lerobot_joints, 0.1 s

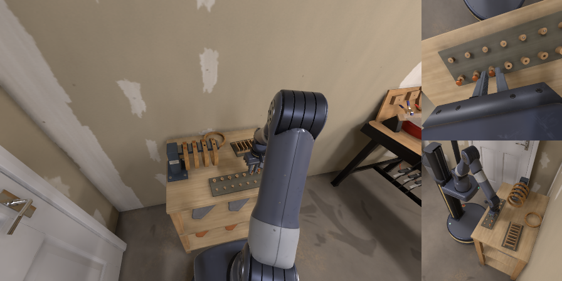R joints 22 42 92 2 48 -26, 469 -155 47, -2 3 -100, -6 100 3, 19. Torso joints 539. Base. Head -10 43. Camera 23 139 711, 72 -12 -68, -17 -99 0
{"j1.pos": 21.5, "j2.pos": 42.2, "j3.pos": 91.6, "j4.pos": 1.7, "j5.pos": 48.1, "j6.pos": -25.9, "grip.pos": 17, "t1.pos": 539.5, "forward.pos": 0.0, "left.pos": 0.0, "turn_left.pos": 0.0, "pan.pos": -9.7, "tilt.pos": 42.9}

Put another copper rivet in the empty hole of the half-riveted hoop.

{"j1.pos": 21.6, "j2.pos": 42.2, "j3.pos": 91.5, "j4.pos": 2.0, "j5.pos": 48.3, "j6.pos": -26.2, "grip.pos": 17, "t1.pos": 539.4, "forward.pos": 0.0, "left.pos": 0.0, "turn_left.pos": 0.0, "pan.pos": -9.7, "tilt.pos": 42.9}
